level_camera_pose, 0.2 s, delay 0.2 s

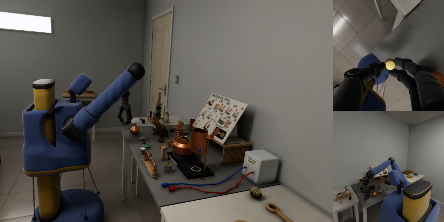R -338 589 1895, 0 100 0, 91 0 -41, 13, tips 0 -17 174, 15 22 178, -15 13 175. Base. Camera 656, 2 23 97, 100 -7 0
R415647724500600500591500459013t500500500i500500500m500500500 B500500500

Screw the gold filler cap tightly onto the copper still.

R415647724499600500591500459000t500531483i500467485m500482493
